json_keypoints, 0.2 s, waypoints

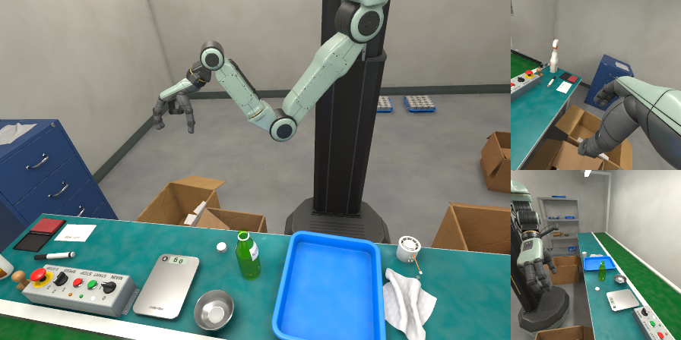R 338 -578 1067, 26 -13 -96, -7 -99 11, 94, tips 20 -1 149, 30 112 150, 8 113 150, -14 48 80. Camera 1094 -102 1501, -76 -22 -61, -20 97 -11
{"arm": {"points": [306.8, -563.0, 1181.7, 342.1, -522.0, 1060.4, 334.5, -634.8, 1073.5], "thumb": [19.7, -0.7, 148.7], "index": [30.2, 111.8, 150.2], "middle": [7.8, 112.7, 149.8], "ring": [-13.7, 48.1, 79.6]}}

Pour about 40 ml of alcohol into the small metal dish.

{"arm": {"points": [328.8, -528.4, 1155.6, 373.7, -488.8, 1037.9, 366.3, -597.8, 1049.8], "thumb": [19.7, 3.4, 149.2], "index": [30.7, 110.6, 150.2], "middle": [7.9, 110.8, 149.8], "ring": [-13.6, 48.2, 79.9]}}
